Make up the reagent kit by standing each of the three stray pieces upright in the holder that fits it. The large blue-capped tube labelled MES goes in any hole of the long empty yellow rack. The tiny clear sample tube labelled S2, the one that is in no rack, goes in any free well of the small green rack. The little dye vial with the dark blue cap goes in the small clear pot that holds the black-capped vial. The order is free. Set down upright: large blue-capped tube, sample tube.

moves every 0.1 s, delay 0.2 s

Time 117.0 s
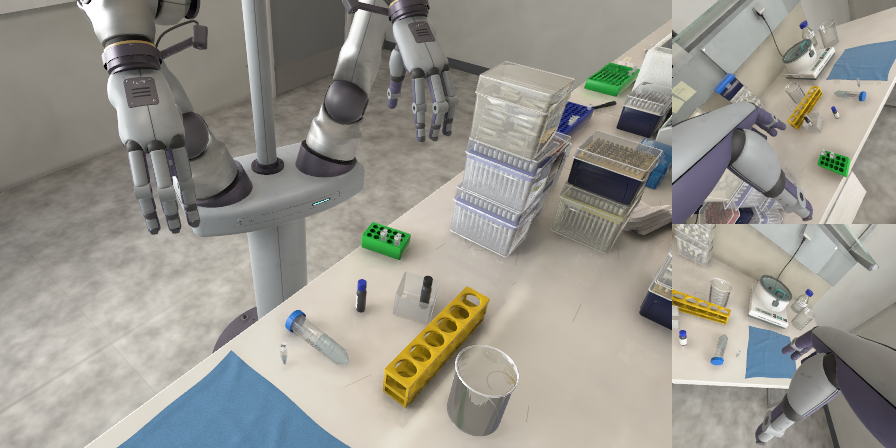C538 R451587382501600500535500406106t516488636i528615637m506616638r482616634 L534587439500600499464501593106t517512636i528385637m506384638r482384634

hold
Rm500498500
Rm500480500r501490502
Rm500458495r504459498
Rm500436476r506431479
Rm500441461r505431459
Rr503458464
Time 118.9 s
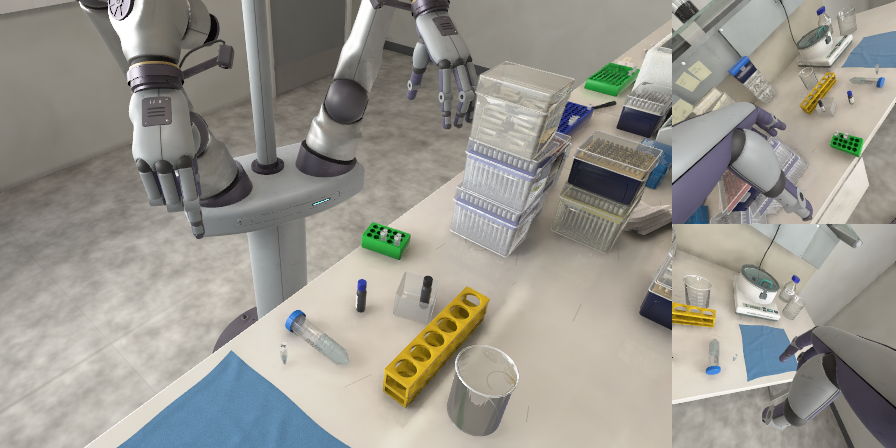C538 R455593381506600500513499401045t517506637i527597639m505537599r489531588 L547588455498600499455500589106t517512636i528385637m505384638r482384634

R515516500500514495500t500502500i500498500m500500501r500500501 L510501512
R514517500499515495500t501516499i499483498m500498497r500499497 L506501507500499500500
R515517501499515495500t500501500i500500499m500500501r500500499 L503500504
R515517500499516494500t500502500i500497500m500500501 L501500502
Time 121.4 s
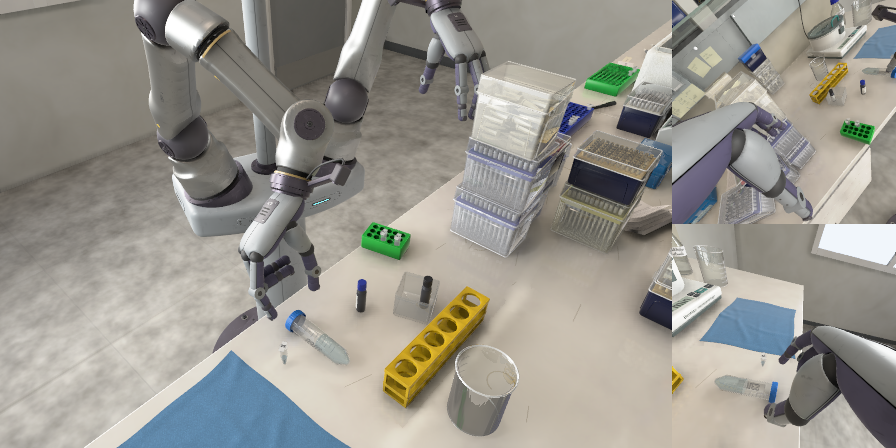C538 R485631378528592474421507439037t516511637i526591638m505536599r489530588 L554589463497600499451500587106t517512636i528385637m505384638r482384634

R505519495t500503500i499495500
R505517496t500503500
R504513497t500503500i499495500
R503511497t500504500i499495500
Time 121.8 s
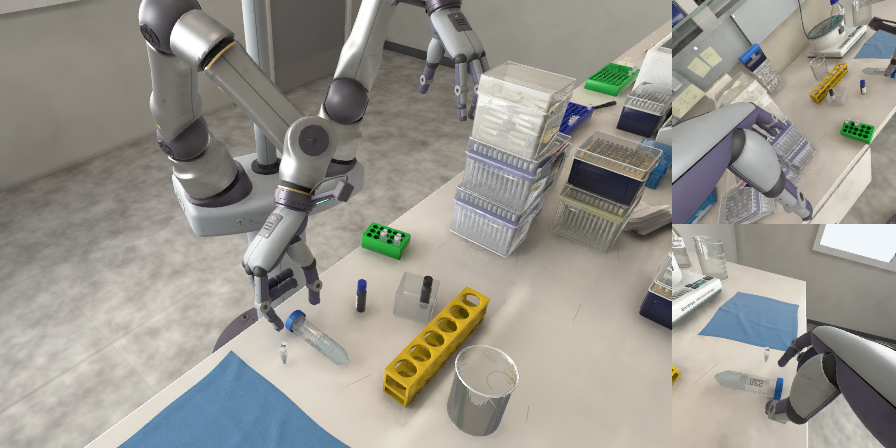C538 R486636377528593475421508440029t516516637i526586638m505536599r489530588 L554589463497600499451500587106t517512636i528385637m505384638r482384634

R503508497t500504500
R501504499t500504500i499495500
R500502500t500504500i499495500
Rt500504500
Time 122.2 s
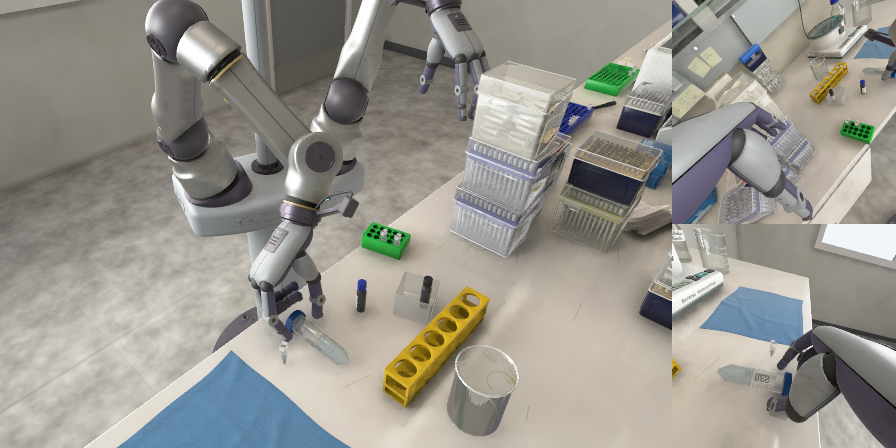C538 R488642376528593475421507439022t516519637i525580638m506536599r489530588 L554589463497600499451500587106t517512636i528385637m506384638r482384634

Rt500505500i499495500
Rt500505500i499495500
Rt500505500i500495500
Rt500505500i500495500
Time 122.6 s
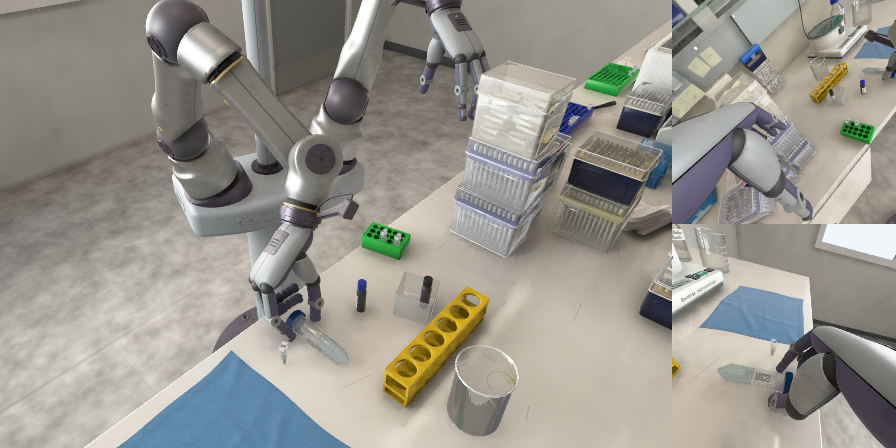C538 R488643375528593475421508439015t516524637i525574638m505536599r489530588 L554589463497600499451500587106t517512636i528385637m505384638r482384634

Rt500502500i500495500
Rt501503499i500497499r500500499
Rt501509498i500492497m500499496r500499496
R501499500t501514496i499488495m500498495r500498495
